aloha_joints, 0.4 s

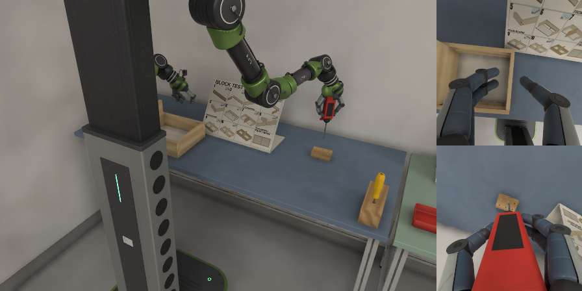R joints 18 30 71 -26 -69 -134, 665 -453 246, 5 3 -100, -49 87 0, 35, tips 0 -26 144, 12 26 146, -12 26 146. L joints 4 -17 124 42 -81 79, 461 168 253, 50 1 -87, 2 -100 0, 34, tips 0 26 145, 12 -25 147, -12 -25 147. Torso joints 772. Base. Camera -800 -753 905, 74 44 -50, 51 -86 -1
[0.072, -0.302, 2.161, 0.734, -1.418, 1.381, 0.27, 0.000, 0.026, 0.145, 0.012, -0.025, 0.147, -0.012, -0.025, 0.147, 0.313, 0.515, 1.241, -0.445, -1.203, -2.336, 0.28, 0.000, -0.026, 0.144, 0.012, 0.026, 0.146, -0.012, 0.026, 0.146, 0.772, 0.000, 0.000, 0.000]

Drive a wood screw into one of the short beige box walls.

[0.064, -0.298, 2.158, 0.729, -1.414, 1.387, 0.27, 0.000, 0.027, 0.145, 0.012, -0.024, 0.147, -0.012, -0.026, 0.146, 0.314, 0.531, 1.174, -0.453, -1.158, -2.312, 0.16, 0.000, 0.014, 0.122, 0.012, -0.008, 0.131, -0.012, -0.008, 0.133, 0.773, 0.000, 0.001, 0.000]
